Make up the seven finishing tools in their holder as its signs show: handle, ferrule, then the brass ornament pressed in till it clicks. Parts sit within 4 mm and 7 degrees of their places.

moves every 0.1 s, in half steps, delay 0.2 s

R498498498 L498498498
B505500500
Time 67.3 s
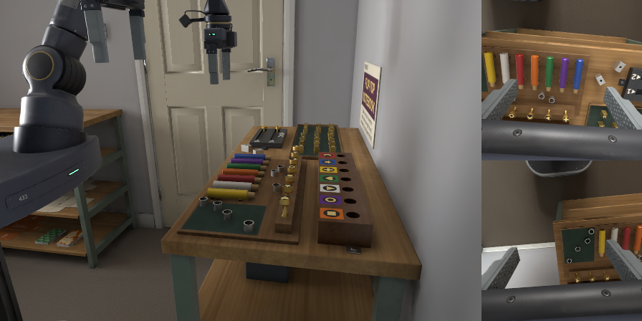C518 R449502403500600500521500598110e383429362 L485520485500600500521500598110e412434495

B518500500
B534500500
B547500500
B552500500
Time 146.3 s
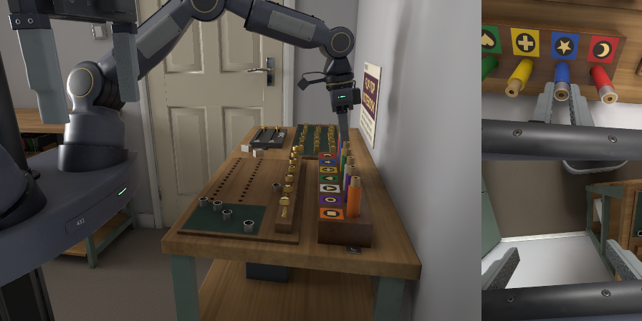C518 R464512337500600500521500598110e386440338 L562556459514599497521500598018e480472461

hold
hold
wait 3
L494496501
L480482502
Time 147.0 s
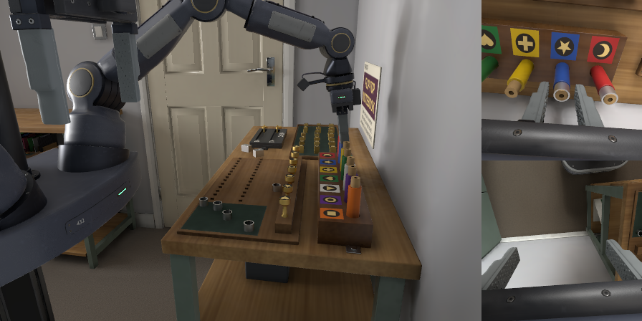C518 R464512337500600500521500598110e386440338 L562556459514599497521500598032e480472461

L462466502
L437462493
L418472481
L411490468
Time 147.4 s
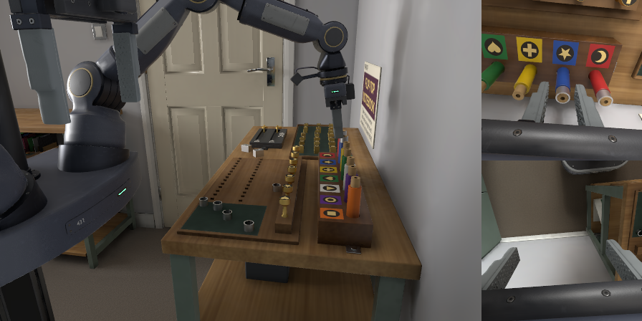C518 R464512337500600500521500598110e386440338 L557552459514599497521500598032e477467461

L411504460
L413518456
L416528455e460472476
L422540453
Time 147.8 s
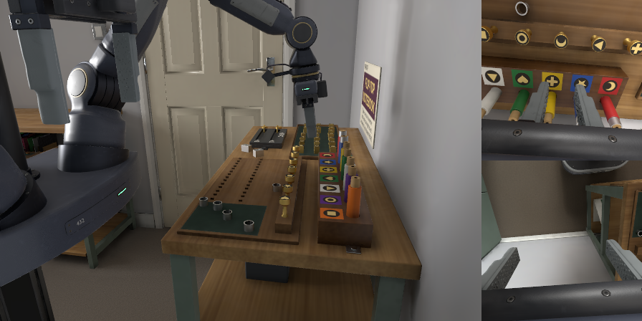C518 R464512337500600500521500598110e387440338 L539550452514599497521500598032e464454461

L427550456
L439564464
L453574471
L471566482
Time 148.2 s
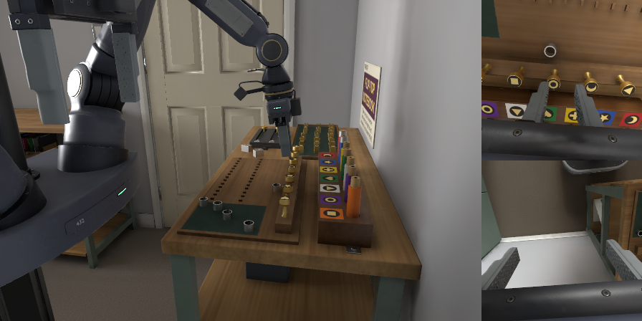C518 R464512337500600500521500598110e387440338 L523560443514599497521500598032e457450456

L486552493
L496526499
L498508500
L498498500500500500500
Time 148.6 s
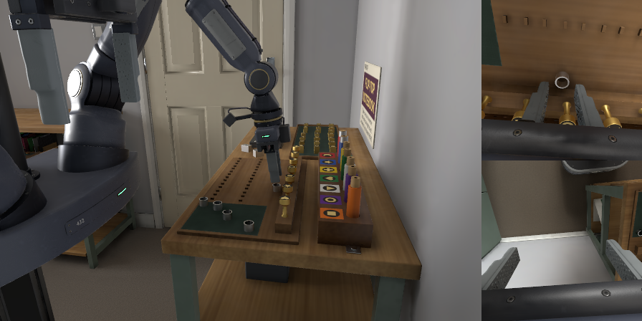C518 R464512337500600500521500598110e387440338 L518573439514599497521500598032e461453451

hold
L498500500
L498512500
L498522502
L500524502
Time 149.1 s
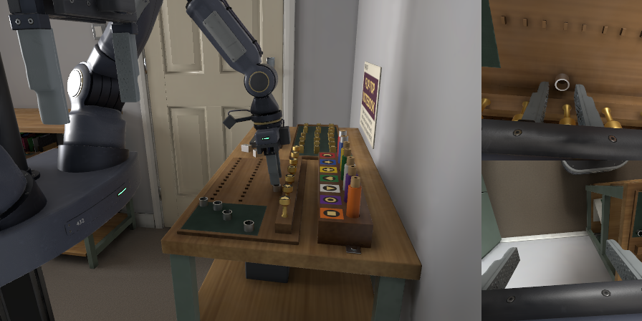C518 R464512337500600500521500598110e386440338 L518574439514599497521500598032e462454451

L498520500
L498512500
hold
hold
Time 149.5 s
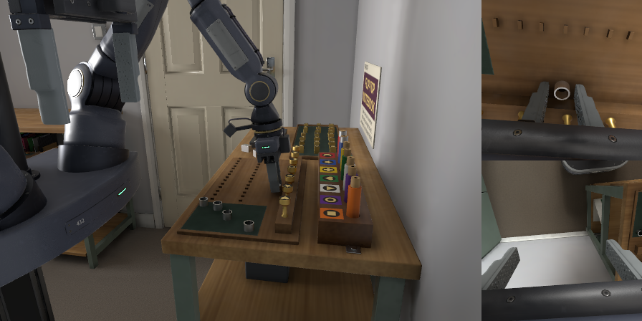C518 R464512337500600500521500598110e387440338 L518579439514599497521500598032e465457450

L498498500500500500478
hold
hold
hold
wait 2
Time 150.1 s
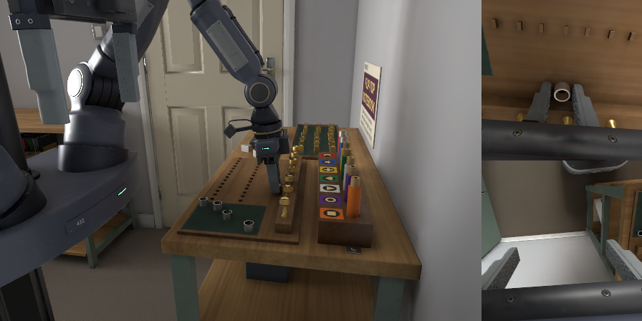C518 R464512337500600500521500598110e387440338 L518579439514599497521500598020e465457450

L498494502
L494470501
L492442500499500496500
L501416504497500486500
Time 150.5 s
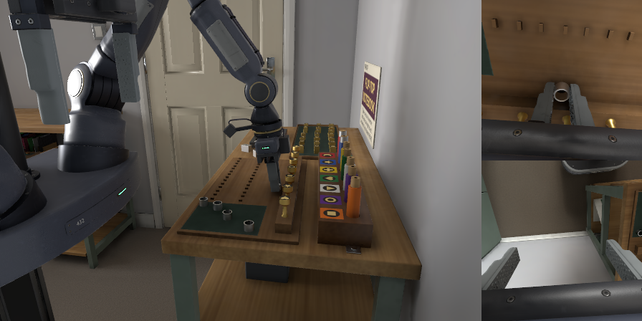C518 R464512337500600500521500598110e387440338 L518578439514599497521500598018e465457450

L518402508495500479500
L546406515494500475500
L570422520494500475500
L593440523494500473500
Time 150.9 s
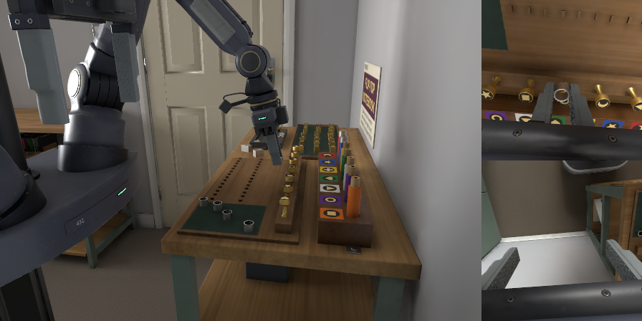C518 R464512337500600500521500598110e387440338 L520560440525597494521500598018e454448455

L603456523496500472500
L606470518496500472500
L605478514494500475500
L591486505494500481500
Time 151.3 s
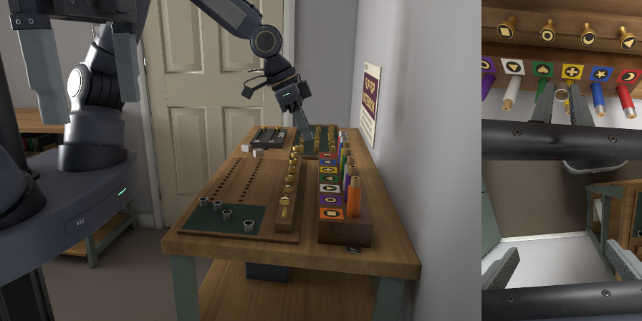C518 R464512337500600500521500598110e387440338 L540548445543590491521500598018e453447460

L567492498497500488500
L534498497
L510498498
hold
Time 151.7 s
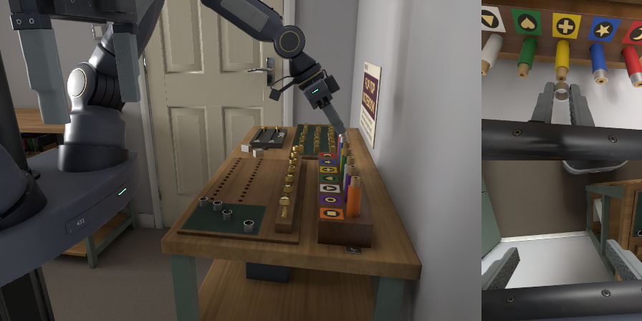C518 R464512337500600500521500598110e386440338 L558546446553584489521500598018e461452462

hold
hold
hold
L500516500
L500530498
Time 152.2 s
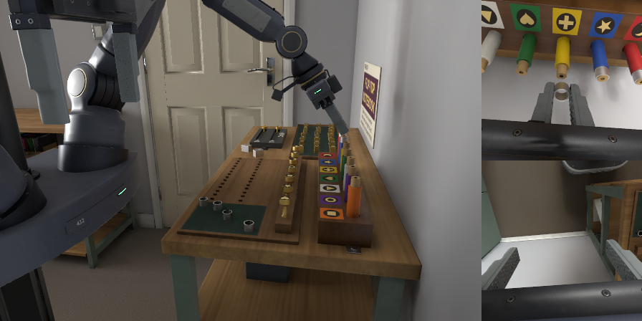C518 R464512337500600500521500598110e386440338 L558546445553584489521500598018e462453461

L500528498498500498500
L500512498
L502504502
L504500499
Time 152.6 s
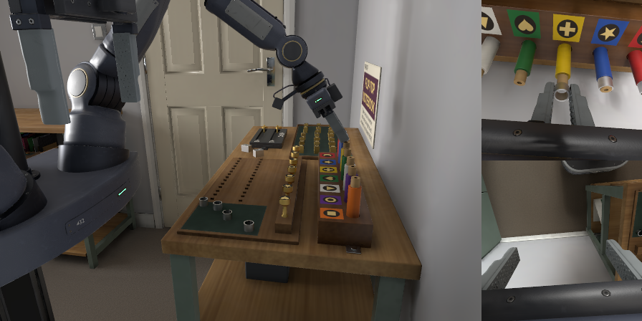C518 R464512337500600500521500598110e386440338 L558551445553584488521500598018e464455461

L506500499500500502500
L506500499501500504500
L504502501503500516500
L500504500506500529500
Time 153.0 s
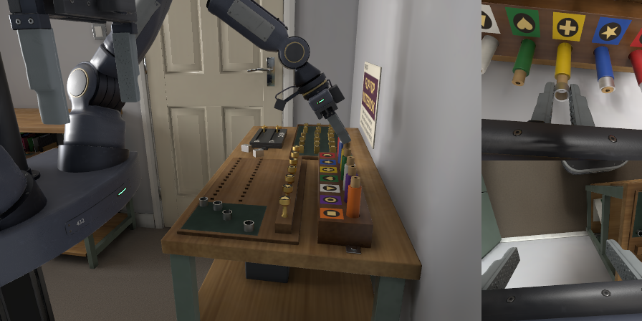C518 R464512337500600500521500598110e386440338 L560552445553584488521500598018e466456461

L498504500510500535500
L496504501510500537500
L494506501508500539500
L494506501508500535500
